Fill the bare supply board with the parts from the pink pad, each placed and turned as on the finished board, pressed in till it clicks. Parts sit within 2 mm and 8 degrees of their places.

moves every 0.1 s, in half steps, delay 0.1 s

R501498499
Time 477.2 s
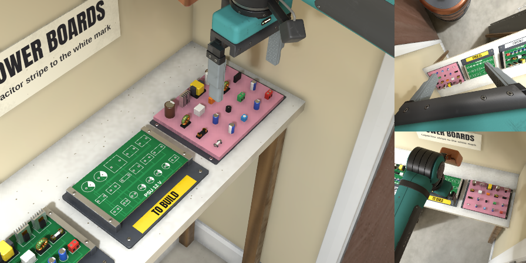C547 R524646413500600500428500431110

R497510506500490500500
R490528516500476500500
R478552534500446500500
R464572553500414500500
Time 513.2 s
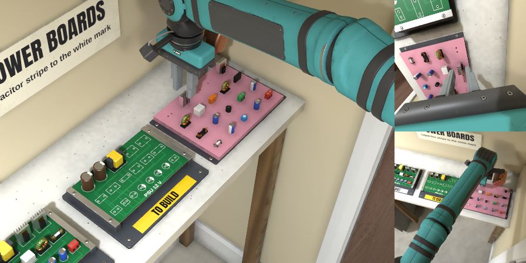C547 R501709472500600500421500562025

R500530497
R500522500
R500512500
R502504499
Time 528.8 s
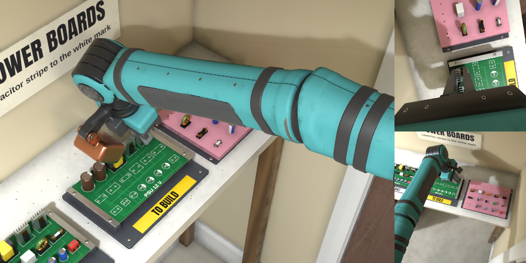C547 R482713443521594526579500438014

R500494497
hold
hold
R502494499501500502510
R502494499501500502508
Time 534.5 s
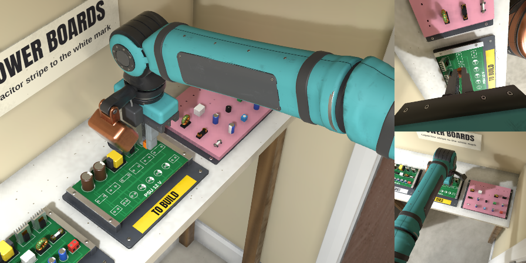C547 R483706431500600500578500438008

R428510399
R434510407
R449512429
R465512449
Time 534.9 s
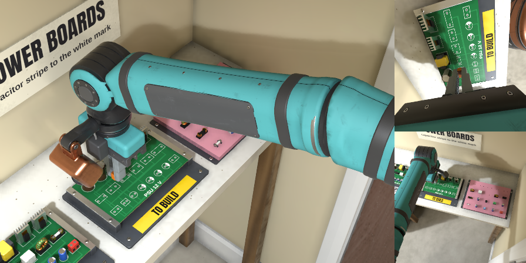C547 R471708414500600500578500438008

R482512474
R493514488
R500514497
R502512499
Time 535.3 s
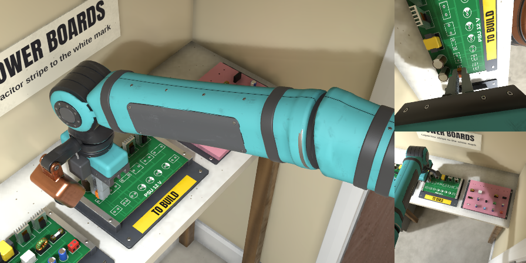C547 R466711407500600500578500438008

R503506500
R503504500
hold
hold
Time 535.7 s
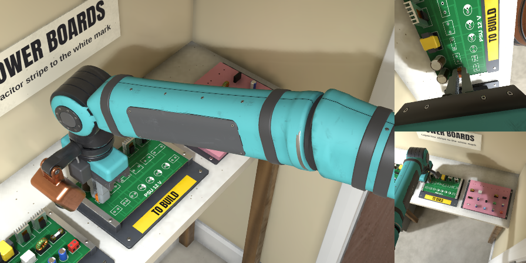C547 R466713407500600500578500438008

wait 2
R502504499
R500512497
R500518497
R500522497
R499522498
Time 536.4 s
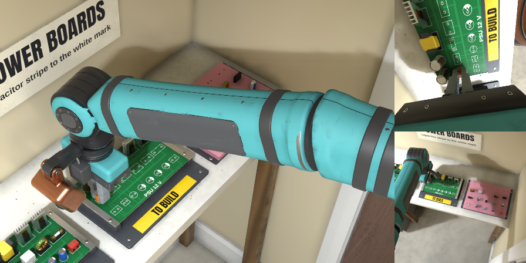C547 R466713407500600500578501438008

R500520500
R500508500
R499498498
R500494497
hold
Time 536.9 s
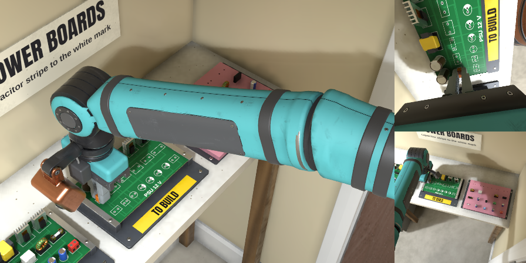C547 R466713407500600500578500438008

hold
hold
R499494498500500500510
R499494498500500500507
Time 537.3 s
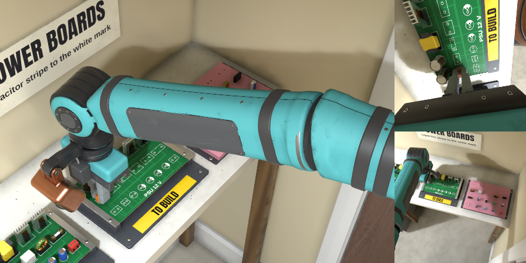C547 R466713407500600500578500438008

R502496499
hold
R503492500
R503484500
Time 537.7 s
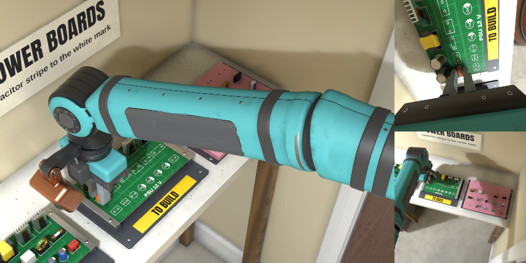C547 R465713407500600500578500438015

R508476507
R516470520
R535466544
R554468572
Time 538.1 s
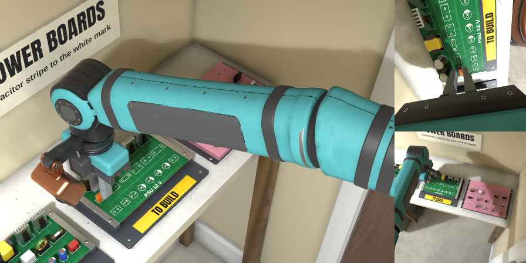C547 R467709409500600500578500438015

R570472592
R576478603
R579486606
R580492605
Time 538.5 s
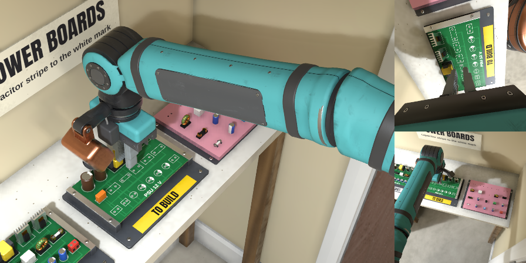C547 R478705424500600500578500438015

R580498605500500500503
R579504603
R576510603
R573514598
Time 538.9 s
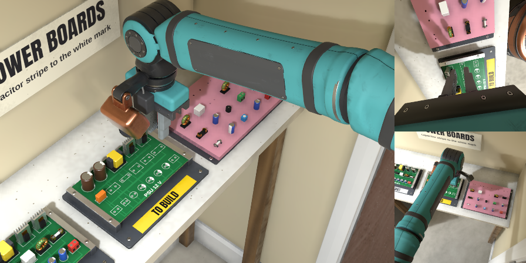C547 R491705442500600499578500438018

R563516583
R548516561
R530512538
hold
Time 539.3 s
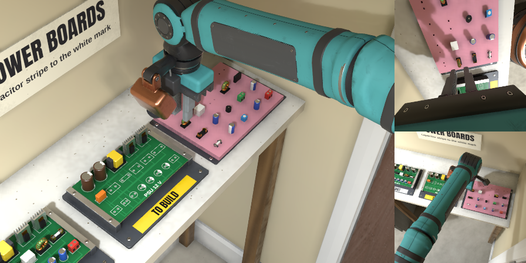C547 R501708455500600499578500438018

hold
R502498499
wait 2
R502506499
R502516499
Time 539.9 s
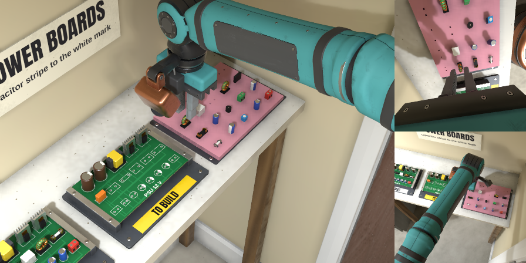C547 R502709457500600500578500438018

R502526499
R502528499
R502524499
R502518499
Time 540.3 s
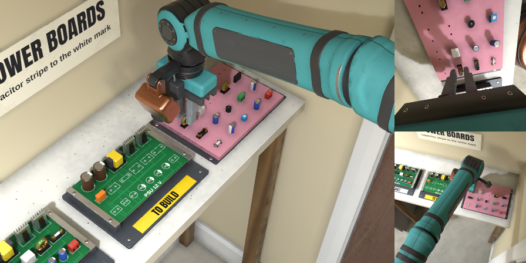C547 R502713457500600500578500438018

hold
hold
hold
hold
R502498499500500500482
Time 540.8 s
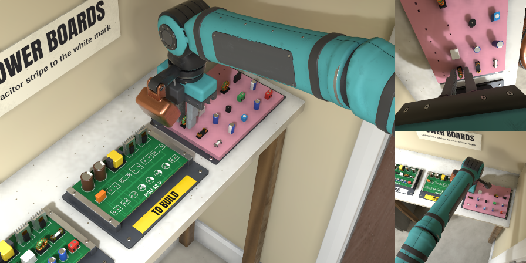C547 R502716457500600500578500438018

hold
hold
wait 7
R502490499
R500482497
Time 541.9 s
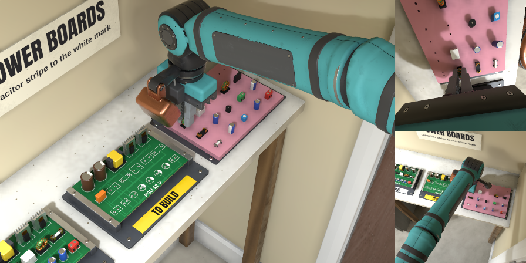C547 R502716457500600500578500438007

R490472485
R478466466
R455466436
R436470410
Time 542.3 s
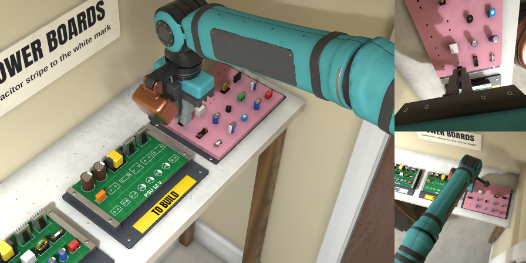C547 R500711454500600500578500438007

R424476392
R421482387
R419488385
R421496387
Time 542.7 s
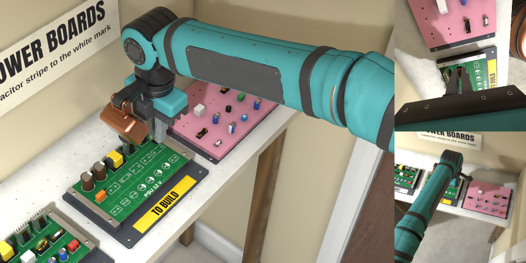C547 R487708437500600500578500438007

R424502392
R429504401
R445508421
R461510444
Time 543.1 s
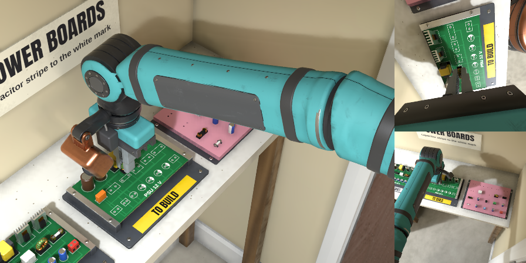C547 R474708419501600500578500438007

R481512469
R492512486
R499514496
R502512499
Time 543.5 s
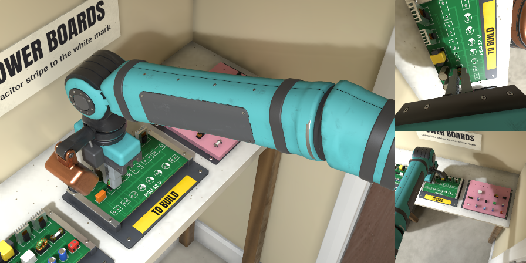C547 R470711413500600500578500438007

R503508500
hold
hold
hold
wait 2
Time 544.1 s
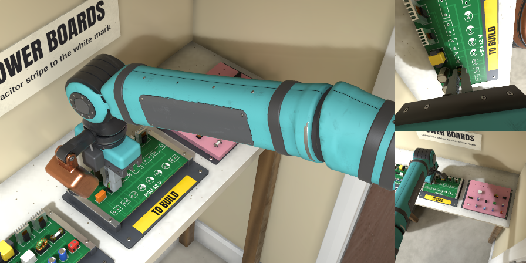C547 R470712413500600500578500438007

R504498502
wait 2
R503506500
R503512500
R502518499
R503522500
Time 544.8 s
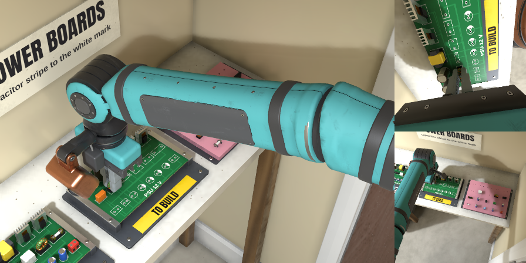C547 R470713413500600500578500438007

R503522500
R503520500
R503510500
R503498500
R503496500
hold
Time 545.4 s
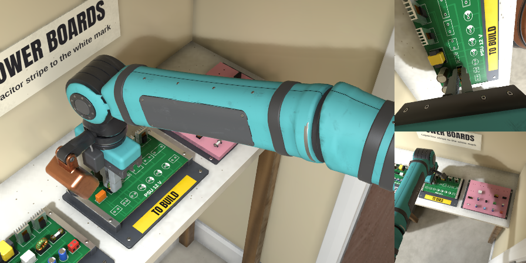C547 R470713413500600500578500438007

hold
R503496500500500500510
R503496500500500500507
hold
R503496500
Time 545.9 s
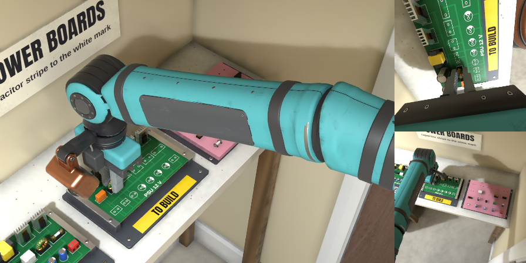C547 R470712413500600500578500438014

R503494500
R503480500
R504464502
R513454513502500499500
R525454531503500498500
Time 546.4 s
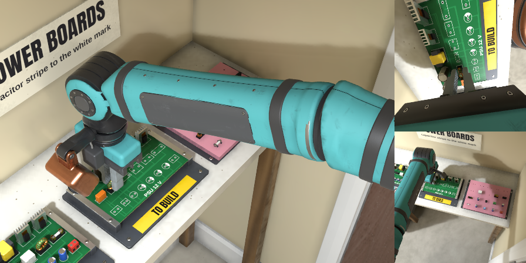C547 R471710413500600500578500438014

R547464560506500495500
R565472586508500494500
R579482603509500493500
R583488608511500491500
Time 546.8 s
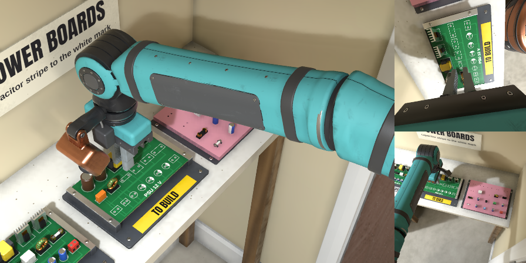C547 R477704422502600502578500438014

R586494608512500493500
R584498607514500492500
R585502608513500490500
R584506609513500490503
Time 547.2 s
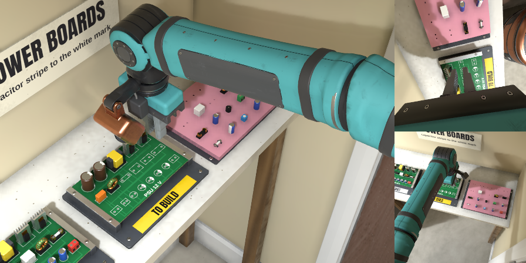C547 R490703440506599508578500438014

R584508610511500491500
R584510610511500491500
R584510609513500490500
R583512608513500490500
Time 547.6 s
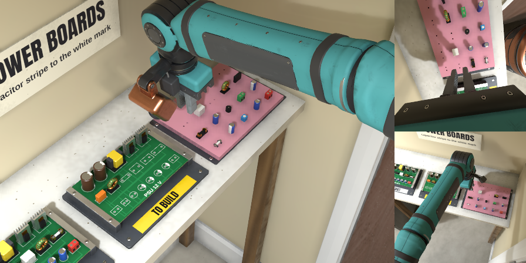C547 R504704458512598514578500438014

R583512608513500490500
R583514608513500490500
R579514603511500491500
R575514594511500494500
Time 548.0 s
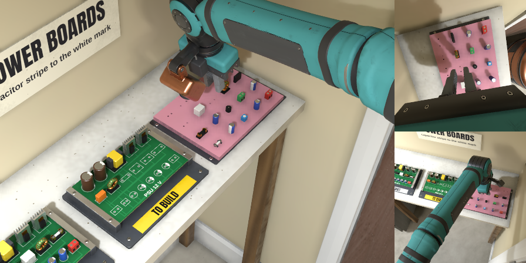C547 R518707477517596521578500438017

R558512574509500495500
R541512552508500497500
R521508529
R510504513
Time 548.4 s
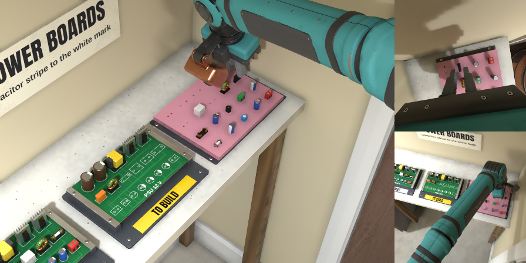C547 R529709491520595525578500438017

R504498502502500499500
hold
hold
hold
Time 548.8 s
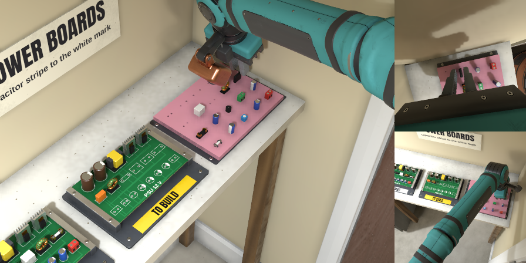C547 R530710493521594526578500438017

hold
R498498497
R498496497
hold
R500496497
hold
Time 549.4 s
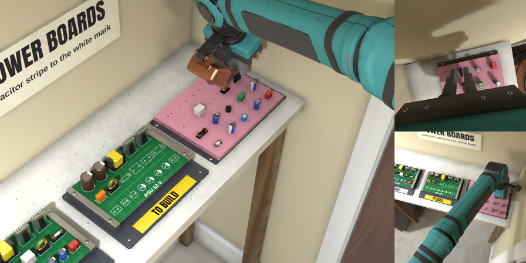C547 R530710492521594526578500438017

hold
R500510497
R500524497
R500532497
R500528497
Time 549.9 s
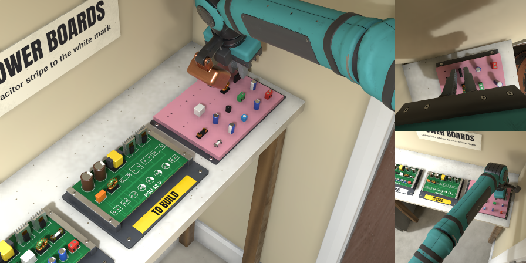C547 R530713492521594526578500438017

R500516497
hold
hold
hold
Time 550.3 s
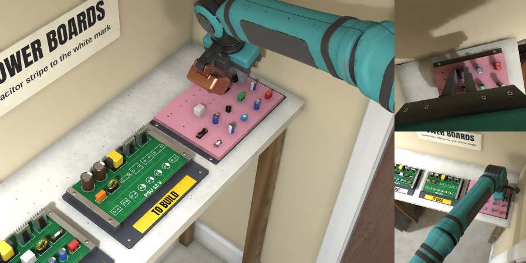C547 R530716492521594526578500438017

R502496499500500500483
hold
hold
hold
R499498498
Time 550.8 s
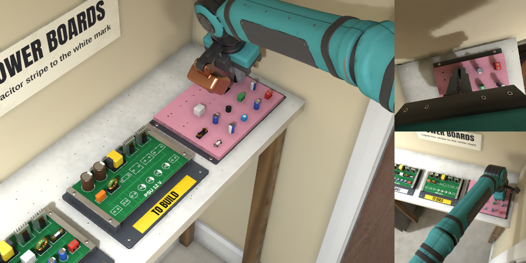C547 R530716492521594526578500438005

hold
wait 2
R500480497
R499464496
R489446483
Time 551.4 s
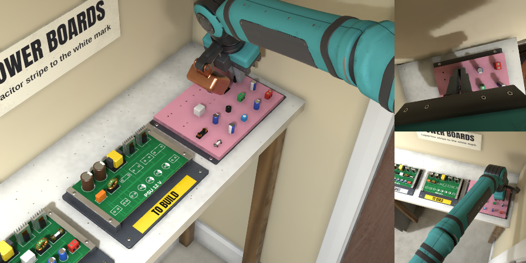C547 R530715492521594526578500438005

R477442465
R455446436
R435456411
R420470392
